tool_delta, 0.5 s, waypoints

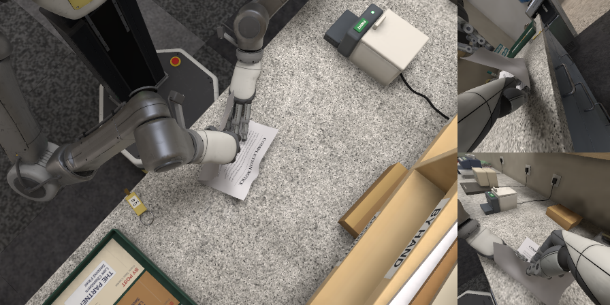R -28 819 232, -9 91 40, 97 18 -17, 0, tips 18 46 135, 19 58 137, 7 48 68, -11 47 60. L 41 969 362, 21 97 -13, 32 6 95, 39, tips 31 -105 100, 29 -155 104, 4 -166 110, -19 -156 106. Camera 953, -1 97 23, 100 1 0

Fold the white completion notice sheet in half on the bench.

R499500500500500500501t501515494i501482494m500500500r500500500 L504503497493496497501t500501501i500499500m500500500r500500500
